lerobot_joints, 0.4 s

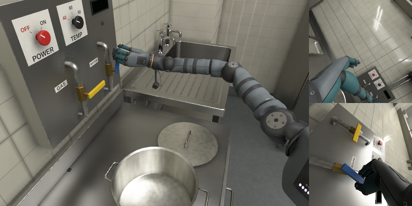R joints 48 106 -61 60 -121 -26 151, 386 -759 410, 50 -87 4, 82 48 32, 12, tips 15 30 125, 21 56 125, 4 57 125, -13 63 121, -28 55 109. L joints 78 26 3 140 68 -94 132, 304 55 586, 13 -98 17, -99 -14 -3, 96, tips 15 12 123, 21 -106 124, 4 -106 125, -13 -107 122, -28 -104 102. Torso joints 737. Camera 603 98 794, -34 -74 -59, -91 42 0
{"right_j1.pos": 48.1, "right_j2.pos": 105.7, "right_j3.pos": -60.8, "right_j4.pos": 60.5, "right_j5.pos": -121.0, "right_j6.pos": -25.7, "right_j7.pos": 150.8, "right_grip.pos": 12, "right_thumb_x.pos": 15.3, "right_thumb_y.pos": 29.8, "right_thumb_z.pos": 124.6, "right_index_x.pos": 20.8, "right_index_y.pos": 56.0, "right_index_z.pos": 124.8, "right_middle_x.pos": 4.2, "right_middle_y.pos": 56.6, "right_middle_z.pos": 124.8, "right_ring_x.pos": -12.6, "right_ring_y.pos": 62.6, "right_ring_z.pos": 120.8, "right_little_x.pos": -27.9, "right_little_y.pos": 54.7, "right_little_z.pos": 108.6, "left_j1.pos": 77.8, "left_j2.pos": 25.6, "left_j3.pos": 3.5, "left_j4.pos": 140.4, "left_j5.pos": 68.1, "left_j6.pos": -93.7, "left_j7.pos": 132.1, "left_grip.pos": 100, "left_thumb_x.pos": 15.0, "left_thumb_y.pos": 12.0, "left_thumb_z.pos": 123.1, "left_index_x.pos": 21.1, "left_index_y.pos": -105.6, "left_index_z.pos": 124.2, "left_middle_x.pos": 4.0, "left_middle_y.pos": -106.2, "left_middle_z.pos": 125.3, "left_ring_x.pos": -12.6, "left_ring_y.pos": -106.9, "left_ring_z.pos": 121.5, "left_little_x.pos": -28.2, "left_little_y.pos": -104.4, "left_little_z.pos": 102.2, "t1.pos": 736.8}

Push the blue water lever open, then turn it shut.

{"right_j1.pos": 39.1, "right_j2.pos": 108.1, "right_j3.pos": -52.6, "right_j4.pos": 63.5, "right_j5.pos": -132.1, "right_j6.pos": -21.9, "right_j7.pos": 148.4, "right_grip.pos": 0, "right_thumb_x.pos": 18.1, "right_thumb_y.pos": 53.3, "right_thumb_z.pos": 116.5, "right_index_x.pos": 20.3, "right_index_y.pos": 45.5, "right_index_z.pos": 120.8, "right_middle_x.pos": 4.3, "right_middle_y.pos": 51.0, "right_middle_z.pos": 121.7, "right_ring_x.pos": -12.6, "right_ring_y.pos": 61.5, "right_ring_z.pos": 120.7, "right_little_x.pos": -27.9, "right_little_y.pos": 54.9, "right_little_z.pos": 108.6, "left_j1.pos": 77.6, "left_j2.pos": 25.7, "left_j3.pos": 3.7, "left_j4.pos": 140.4, "left_j5.pos": 68.3, "left_j6.pos": -93.7, "left_j7.pos": 132.0, "left_grip.pos": 100, "left_thumb_x.pos": 15.0, "left_thumb_y.pos": 12.0, "left_thumb_z.pos": 123.1, "left_index_x.pos": 21.1, "left_index_y.pos": -105.6, "left_index_z.pos": 124.2, "left_middle_x.pos": 4.0, "left_middle_y.pos": -106.2, "left_middle_z.pos": 125.3, "left_ring_x.pos": -12.6, "left_ring_y.pos": -106.9, "left_ring_z.pos": 121.5, "left_little_x.pos": -28.2, "left_little_y.pos": -104.4, "left_little_z.pos": 102.2, "t1.pos": 736.9}
